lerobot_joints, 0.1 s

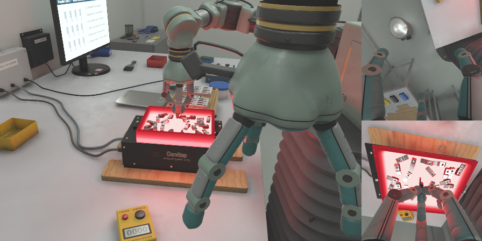R joints 102 30 -98 96 -114 106 56, 515 -133 174, 0 0 -100, -91 42 0, 0, tips 0 -9 145, 6 5 146, -6 2 145. L joints 136 65 -110 105 -117 135 -100, 399 391 326, 0 0 -100, 0 -100 0, 142, tips 0 82 147, 71 -41 147, -71 -41 147. Torso joints 311. Base. Camera 477 626 517, 4 -89 -45, -100 -5 2
{"right_j1.pos": 101.9, "right_j2.pos": 30.0, "right_j3.pos": -97.6, "right_j4.pos": 95.8, "right_j5.pos": -113.5, "right_j6.pos": 105.7, "right_j7.pos": 56.2, "right_grip.pos": 0, "right_thumb_x.pos": 0.0, "right_thumb_y.pos": -8.9, "right_thumb_z.pos": 145.4, "right_index_x.pos": 6.2, "right_index_y.pos": 5.3, "right_index_z.pos": 145.7, "right_middle_x.pos": -6.2, "right_middle_y.pos": 2.4, "right_middle_z.pos": 144.9, "left_j1.pos": 135.5, "left_j2.pos": 65.1, "left_j3.pos": -110.2, "left_j4.pos": 104.7, "left_j5.pos": -116.6, "left_j6.pos": 134.6, "left_j7.pos": -100.4, "left_grip.pos": 100, "left_thumb_x.pos": 0.0, "left_thumb_y.pos": 82.0, "left_thumb_z.pos": 146.6, "left_index_x.pos": 71.1, "left_index_y.pos": -41.1, "left_index_z.pos": 146.5, "left_middle_x.pos": -71.1, "left_middle_y.pos": -41.0, "left_middle_z.pos": 146.5, "t1.pos": 310.9, "forward.pos": 0.0, "left.pos": 0.0, "turn_left.pos": 0.0}

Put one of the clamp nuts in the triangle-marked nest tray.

{"right_j1.pos": 102.4, "right_j2.pos": 36.9, "right_j3.pos": -97.5, "right_j4.pos": 97.4, "right_j5.pos": -114.7, "right_j6.pos": 107.5, "right_j7.pos": 65.6, "right_grip.pos": 0, "right_thumb_x.pos": 0.0, "right_thumb_y.pos": -1.7, "right_thumb_z.pos": 141.5, "right_index_x.pos": -4.3, "right_index_y.pos": -2.4, "right_index_z.pos": 138.2, "right_middle_x.pos": 3.7, "right_middle_y.pos": -2.3, "right_middle_z.pos": 138.5, "left_j1.pos": 135.5, "left_j2.pos": 65.1, "left_j3.pos": -110.1, "left_j4.pos": 104.8, "left_j5.pos": -116.6, "left_j6.pos": 134.6, "left_j7.pos": -100.3, "left_grip.pos": 100, "left_thumb_x.pos": 0.0, "left_thumb_y.pos": 82.0, "left_thumb_z.pos": 146.6, "left_index_x.pos": 71.1, "left_index_y.pos": -41.1, "left_index_z.pos": 146.5, "left_middle_x.pos": -71.1, "left_middle_y.pos": -41.0, "left_middle_z.pos": 146.5, "t1.pos": 310.9, "forward.pos": 0.1, "left.pos": 0.1, "turn_left.pos": 0.0}
